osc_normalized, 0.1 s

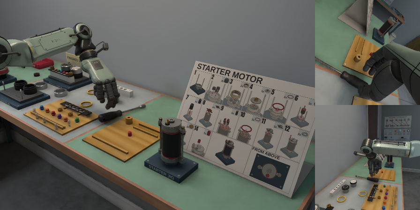R 447 391 77, 0 0 -100, 70 -71 0, 40, tips 20 27 149, 31 85 150, 8 86 150, -14 49 80. Base. Camera 764 -689 580, -10 90 -42, 99 11 -1

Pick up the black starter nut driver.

[0.007, -0.008, -0.044, -0.001, -0.001, 0.006, 0.31, 0.000, 0.000, 0.000, 0.000, 0.000, 0.000, 0.000, 0.000, 0.000, 0.000, 0.000, 0.000, 0.000, 0.000, 0.000]
